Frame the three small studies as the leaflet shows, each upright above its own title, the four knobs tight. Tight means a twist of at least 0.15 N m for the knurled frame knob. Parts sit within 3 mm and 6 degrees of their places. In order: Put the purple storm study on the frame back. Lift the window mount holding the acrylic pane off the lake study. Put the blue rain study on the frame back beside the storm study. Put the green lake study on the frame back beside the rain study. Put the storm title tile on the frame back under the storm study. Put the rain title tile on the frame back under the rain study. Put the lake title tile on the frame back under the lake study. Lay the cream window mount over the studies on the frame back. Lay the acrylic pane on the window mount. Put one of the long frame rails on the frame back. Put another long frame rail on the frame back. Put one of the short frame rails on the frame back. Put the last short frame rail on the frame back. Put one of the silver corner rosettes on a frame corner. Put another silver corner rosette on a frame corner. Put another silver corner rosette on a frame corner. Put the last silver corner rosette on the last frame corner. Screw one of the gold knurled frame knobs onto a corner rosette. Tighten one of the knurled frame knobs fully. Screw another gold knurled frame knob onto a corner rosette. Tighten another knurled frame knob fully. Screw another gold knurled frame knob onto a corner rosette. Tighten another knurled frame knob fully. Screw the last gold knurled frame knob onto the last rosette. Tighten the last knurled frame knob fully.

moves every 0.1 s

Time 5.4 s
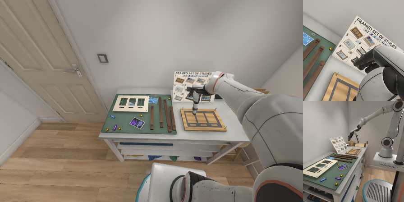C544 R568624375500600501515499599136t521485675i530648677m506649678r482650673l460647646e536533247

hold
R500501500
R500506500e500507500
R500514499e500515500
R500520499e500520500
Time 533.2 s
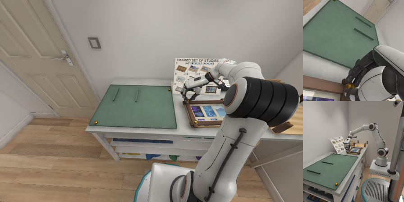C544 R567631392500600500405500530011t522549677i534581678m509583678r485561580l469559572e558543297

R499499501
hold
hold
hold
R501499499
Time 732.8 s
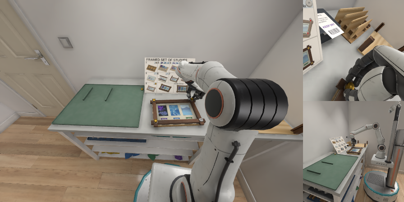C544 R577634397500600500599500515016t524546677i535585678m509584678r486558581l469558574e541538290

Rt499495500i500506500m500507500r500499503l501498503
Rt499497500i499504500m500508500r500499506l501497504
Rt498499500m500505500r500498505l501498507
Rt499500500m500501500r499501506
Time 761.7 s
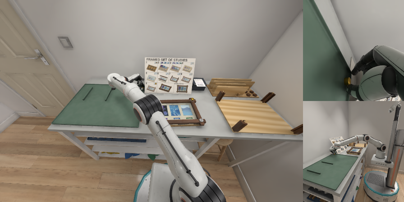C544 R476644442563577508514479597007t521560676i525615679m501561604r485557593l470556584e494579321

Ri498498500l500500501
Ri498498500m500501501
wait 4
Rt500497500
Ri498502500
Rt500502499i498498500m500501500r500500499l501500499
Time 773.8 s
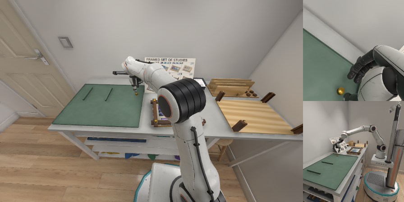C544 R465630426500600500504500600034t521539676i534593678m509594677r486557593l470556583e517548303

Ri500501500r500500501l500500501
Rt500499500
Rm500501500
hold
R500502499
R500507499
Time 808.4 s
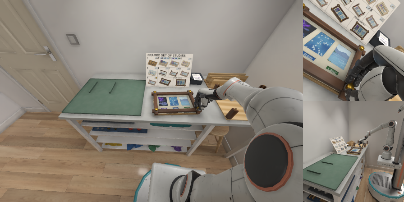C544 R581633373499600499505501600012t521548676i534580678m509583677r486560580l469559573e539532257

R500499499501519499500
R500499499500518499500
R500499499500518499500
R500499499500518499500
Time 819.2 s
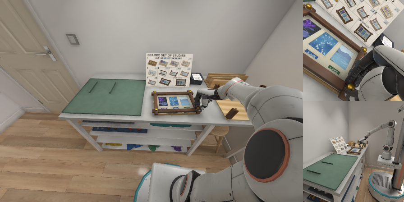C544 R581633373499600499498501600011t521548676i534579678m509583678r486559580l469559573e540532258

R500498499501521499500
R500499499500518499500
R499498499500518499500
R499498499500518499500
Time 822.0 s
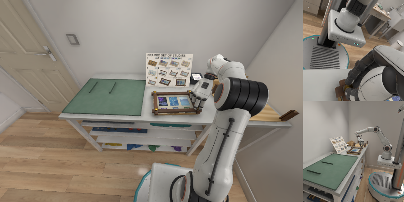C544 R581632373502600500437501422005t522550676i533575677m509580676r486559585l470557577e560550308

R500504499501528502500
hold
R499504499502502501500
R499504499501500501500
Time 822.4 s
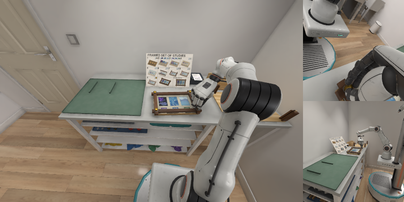C544 R581632373501600500414501449005t521550676i533574677m509579676r486559585l470557577e562548305

Rm500499500
Rt500501500i500501500
Rt500499500m500501500
Ri500502500m500502500
Rt500498500i500503500m500503500
Rt500497500i500504500m500503500
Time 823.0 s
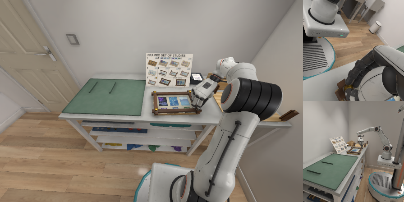C544 R581632373500600500414500448007t521549675i533575676m509581676r486559585l470557577e562548305

Rt500493500i501508501m500506500r500500501l500500501
Rt500492501i501516502m500507501r500500503l500499502
Rt500492501i501518502m500506501r500500504l500500504
Rt500498501i500509501l500500504
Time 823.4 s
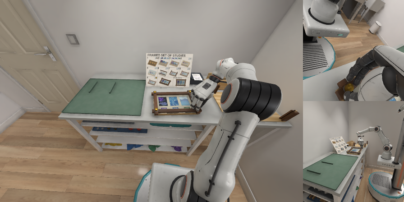C544 R581633373500600500415500448027t521540676i534590678m509588677r486559588l469556579e562549305

R500499499500498500500t500502500i500501500m500502501r500500503
R500499499500483500500i500497500r500500503l501500502
R500499499500465500500l501500502
R499499500500455500500r500499502l501499502
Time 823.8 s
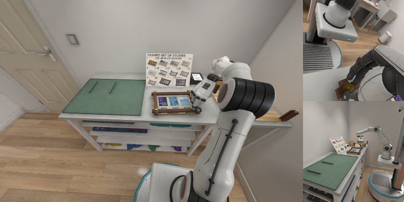C544 R581633373500600501431500428027t521542676i534591678m509590678r486559592l470557583e561550308

R499499500500451499500
R499500500499448499500r500499501
R499499500498446499500r500499501
R500499500498445499500
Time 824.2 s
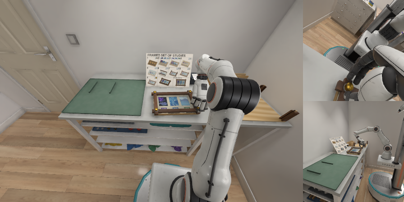C544 R581633373499600501501501400026t521542676i534590678m509590678r486557593l470556584e552548308

R500499499499446499500
R500499499500445499500
R499498500500445499500
R499497500500446499500
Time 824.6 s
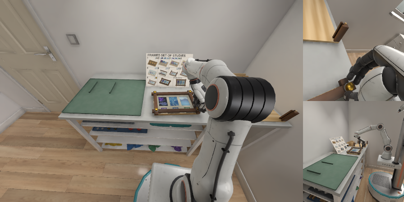C544 R581633373499600500574501432026t521542676i534590678m509590678r486557594l470556584e544540294

R499498499500446499500
R499498499501445499500
R499498499501447500500
R499498498501450500500
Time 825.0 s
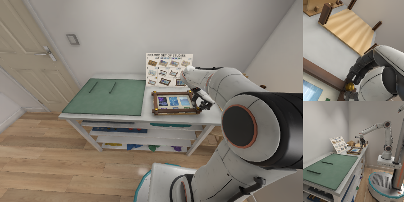C544 R581633374499600499600501507026t521542676i534590678m509590678r486557594l470556584e541533271

R499498498502454500500
R499498498502458500500
R500499499502465500500
R501499499502474500500
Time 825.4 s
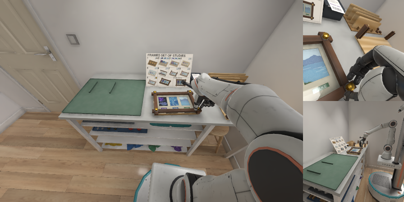C544 R581633373500600499577501564026t521542676i534590678m509590678r486557594l470556584e540532255

R501499499502479501500
R500498499501480501500
R501499499501481500500
R501499499501481500500
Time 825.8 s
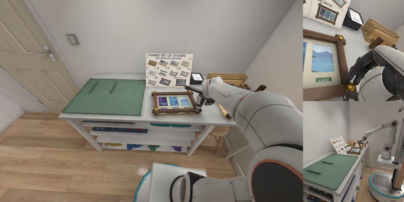C544 R581633373500600499553501585026t521542676i534590678m509590678r486557594l470556584e538532252

R501499499501481501500
R501499499501482501500
R501499499501482501500
R501499500501482501500
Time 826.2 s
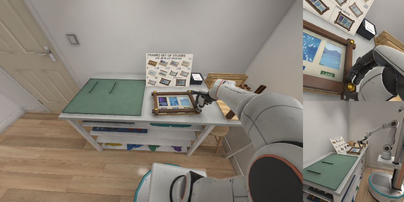C544 R581633373501600499528500596026t521542676i534590678m509590678r486557594l470556584e538532253

R501499500501482501500
R501500500500482501500
R501500499500479501500
R500500500500476501500
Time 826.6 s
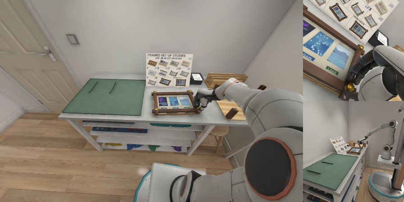C544 R581633373501600500499500600026t521542676i534590678m509590678r486557594l470556584e539532257

R500500500500475501500
R501500500500474501500
R501500499500470501500
R500500499500464502500
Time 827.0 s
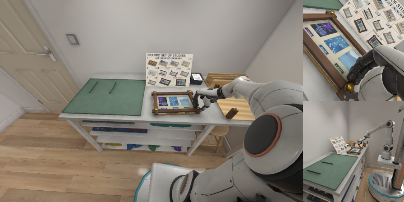C544 R581633373502600501459500591026t521542676i534590678m509590678r486557594l470556584e545532266

R500500500499459502500
R501501500499454501500
R501501500499454501500
R501502499498471502500
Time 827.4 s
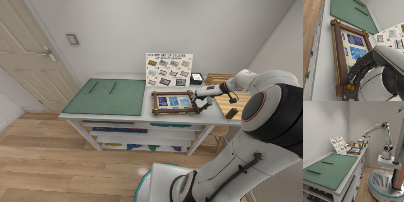C544 R581633373501600502412500547026t521542676i534590678m509590678r486557594l470556584e556536281

R500502499
R500501499498499501500
hold
hold
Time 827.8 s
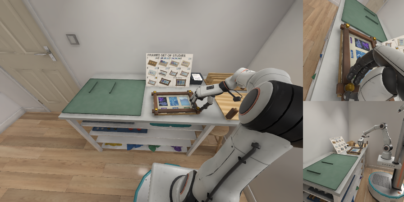C544 R581634373500600500408500539026t521542676i534590678m509590678r486557594l470556584e558538285

R499500499500500500500
hold
Rt500502500i500498500m500497500
Rt500504500i500496500m500495500
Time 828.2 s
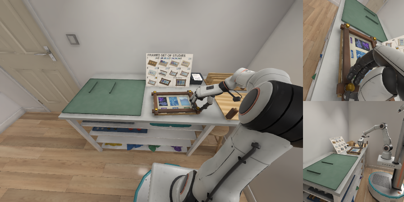C544 R581634373500600500408500539024t521543676i534589678m509588678r486557594l470556584e558538285

R500499499i500496500m500495500
Rt500504500i500496500m500495500
Rt500499500i500496500m500495500
Rt500498500i500496500m500495500
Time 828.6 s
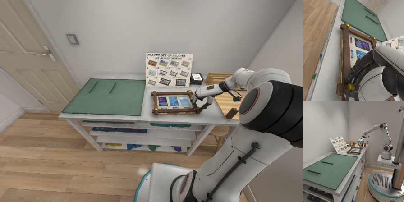C544 R581634373500600500408500539017t521544677i534584678m509583678r486557594l470556584e558538285

Ri500495500m500499500
Ri500495500m500501499
Ri500495500
Ri499495500
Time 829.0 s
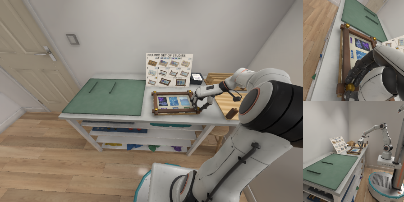C544 R581634373500600500408500539016t521543677i534579678m509583678r486557594l470556584e558538285

Rt501504499i499499499m500498499
Rt501508498i499498498m500496499r500501497l500500498
R500499499500504500500r500500496l501500496
R500499500500522500500i499497499r500500496
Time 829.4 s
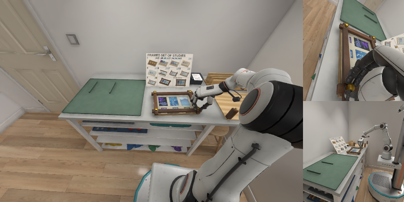C544 R581634373500600500409500541013t521545676i534579677m509582677r486557591l470556582e558538284

R500499500500540499500t501507499r500500496l501501496
R500498499501546499500i499496499m500497499r500500496l501501496
R500498498502545499500t501508498m499496498r500500496
R500498498502540499500t501509498i499495499m499495498r499501496l500501497
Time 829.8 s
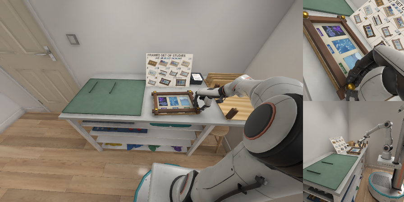C544 R581634373499600499450501586013t521546676i534579678m509582678r486557586l470557577e548533270

R500498499502533499500i499495498r499501496l500501497
R499498499501528498500m500494498r500501496l500501497
R499498499501527498500r500501497l500501497
R499498499501520499500m500494497r500502498
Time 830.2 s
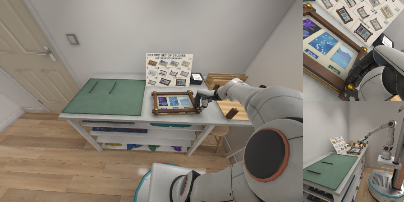C544 R581634373499600500497500600012t521547676i534579678m509583678r486558581l469558573e540532259

R500498499501509499500
Rm500493497r499502499l500501499
hold
hold
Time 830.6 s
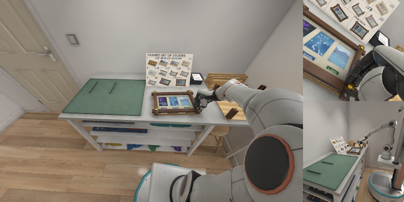C544 R581634373500600500502500600012t521547676i534579678m509582678r486560580l469560572e539532257

R500499499500504500500t502515495i498492497m499490495l501500501
R500499499500512500500t503520493i497490496m499488494
R500498499500517499500i497489496
R499498499500518499500t502521493i497488496m500487494r500501499
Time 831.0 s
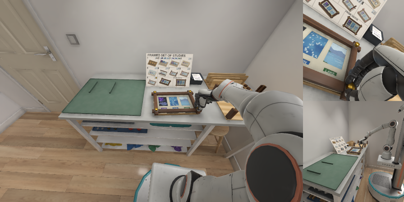C544 R581634373500600500520500598011t521548676i534579678m509582677r485561580l469560573e538532255

R499498499500518499500l500500499
R499498499500518500500t502520494
R500498499500518500500
R499498499500519499500
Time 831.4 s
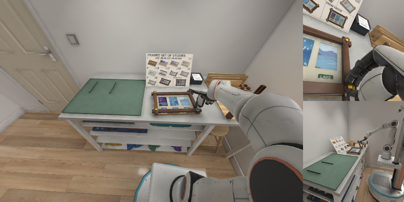C544 R581634373499600501546500589011t521548676i534578678m509582678r486561579l469560572e538532252

R499498499499518499500
R499498500499518499500
R500498500500518499500
R500498500500514499500
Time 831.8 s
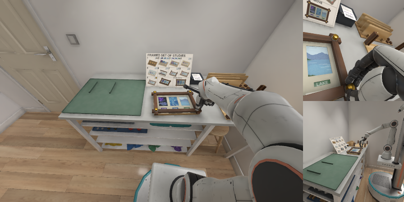C544 R581634373500600501568500574011t521548676i533578678m510582678r486561579l469560572e539532252

R500498500500507499500
hold
Rt503518494i498492497
Rt503514496i499494498m499489496
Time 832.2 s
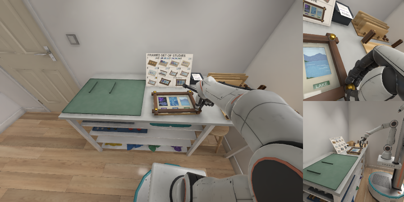C544 R581634373500600501570499571011t520547676i533578678m510582678r486561579l469560572e539532253

hold
R500498500500503500500t503516496i499493498m499489495
R499498500500514500500t502518494i498492497m499488494
R499498500500527500500t503521493i498491496m499487493
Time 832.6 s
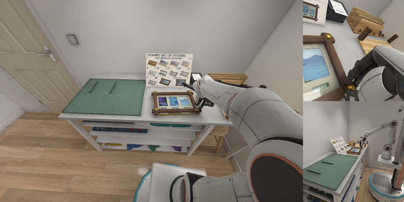C544 R581634373500600501580500561011t521548676i534578678m509582678r486561579l469560572e539532254

R499498500500534500500t503522493i497490496m499486493
R500498500500541500500t503521493
R500498500499544500500
R499498501499530499500
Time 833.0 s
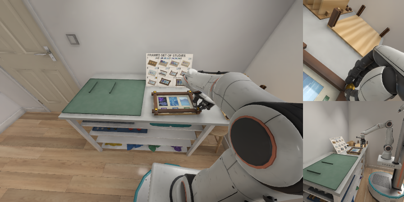C544 R581634373500600501599500511011t521548676i534578678m509582678r486561579l468560572e541532268

hold
R499498500499501500500
hold
R499498500500503500500
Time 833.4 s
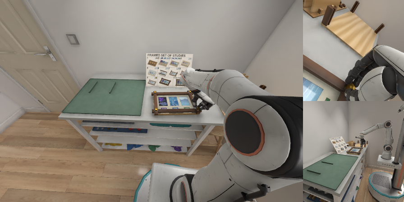C544 R581634373500600500600500502011t521548676i534578678m509582678r486561579l469560572e541533272

R499498500500521500500
R500498500500541500500
R500498501500550500500m499485492
R499499500500548501500
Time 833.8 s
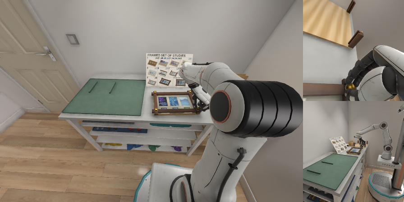C544 R581634373501600501584500446010t521548676i534578678m509582678r486561579l469560572e542537286

R499499500499530501500
R499498500499511501500
R498498500
hold
